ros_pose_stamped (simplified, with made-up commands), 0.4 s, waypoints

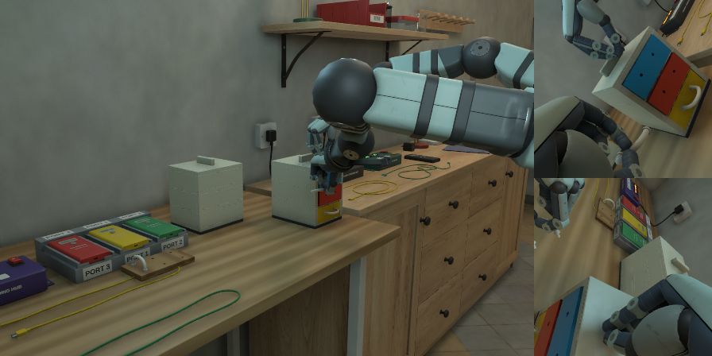R 670 -80 175, 0 -1 -100, 51 86 0, 0, tips 11 34 103, 18 41 105, 3 41 105, -10 42 102. L 579 41 123, 30 -14 -94, -83 45 -33, 0, tips 15 -31 91, 16 -45 92, 6 -38 54, -9 -36 48. Base. Camera -24 918 399, 64 -73 -23, -75 -66 0
right_pose: {position: {x: 0.6696, y: -0.0802, z: 0.1754}, orientation: {x: 0.263, y: 0.965, z: -0.003, w: 0.001}}
right_gripper: {position: 0.0000}
right_thumb: {thumb_x: 0.0112, thumb_y: 0.0343, thumb_z: 0.1035}
right_index: {index_x: 0.0183, index_y: 0.0410, index_z: 0.1051}
right_middle: {middle_x: 0.0032, middle_y: 0.0409, middle_z: 0.1051}
right_ring: {ring_x: -0.0102, ring_y: 0.0422, ring_z: 0.1020}
left_pose: {position: {x: 0.5794, y: 0.0412, z: 0.1234}, orientation: {x: -0.504, y: 0.848, z: -0.139, w: 0.093}}
left_gripper: {position: 0.0000}
left_thumb: {thumb_x: 0.0148, thumb_y: -0.0307, thumb_z: 0.0908}
left_index: {index_x: 0.0162, index_y: -0.0446, index_z: 0.0919}
left_middle: {middle_x: 0.0055, middle_y: -0.0378, middle_z: 0.0543}
left_ring: {ring_x: -0.0089, ring_y: -0.0355, ring_z: 0.0480}
base: {forward: 0.0000, left: 0.0000, turn_left: 0.000}

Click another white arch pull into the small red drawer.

right_pose: {position: {x: 0.6699, y: -0.0811, z: 0.1752}, orientation: {x: 0.263, y: 0.965, z: -0.002, w: 0.002}}
right_thumb: {thumb_x: 0.0114, thumb_y: 0.0371, thumb_z: 0.1026}
right_index: {index_x: 0.0184, index_y: 0.0413, index_z: 0.1047}
right_middle: {middle_x: 0.0033, middle_y: 0.0400, middle_z: 0.1049}
right_ring: {ring_x: -0.0102, ring_y: 0.0427, ring_z: 0.1019}
left_pose: {position: {x: 0.5752, y: -0.0469, z: 0.1064}, orientation: {x: -0.613, y: 0.718, z: -0.249, w: 0.216}}
left_thumb: {thumb_x: 0.0156, thumb_y: -0.0355, thumb_z: 0.0886}
left_index: {index_x: 0.0167, index_y: -0.0399, index_z: 0.0897}
left_middle: {middle_x: 0.0055, middle_y: -0.0378, middle_z: 0.0544}
left_ring: {ring_x: -0.0089, ring_y: -0.0355, ring_z: 0.0479}
